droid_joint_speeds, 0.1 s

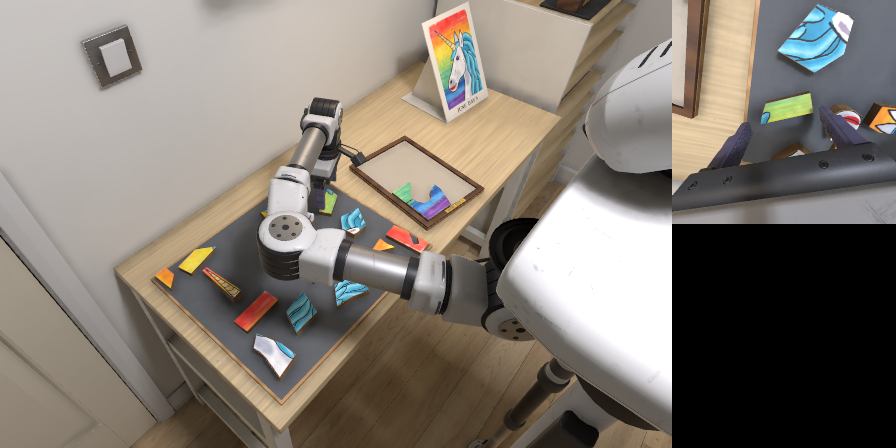R joints -33 92 89 95 88 90 90, 760 -133 54, 0 0 -100, -46 89 0, 94. Torso joints 532. Base. Camera 188 458 842, 45 -49 -74, -74 -67 0

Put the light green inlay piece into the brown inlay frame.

[-0.02, -0.02, 0.00, -0.02, -0.04, 0.01, -0.07, 0.15, 0.000, 0.000, 0.000, 0.00]
